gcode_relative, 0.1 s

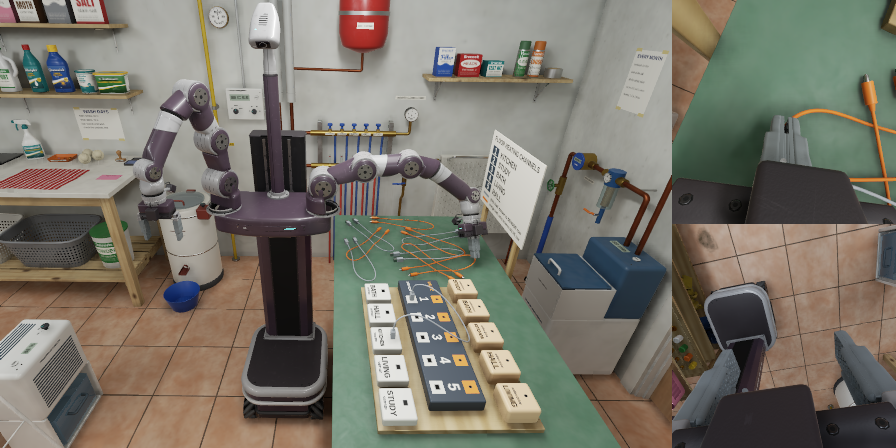R 284 -323 196, 0 0 -100, 0 -100 0, 94. L 142 769 44, 45 13 -88, 24 -97 -1, 2. Base. Camera 1330 242 823, -88 0 -48, -1 100 1

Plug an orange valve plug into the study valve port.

T2 G91 G1 X1.3 Y-4.3 Z24.9 A1.0 B-0.5 C0.1 S0.0
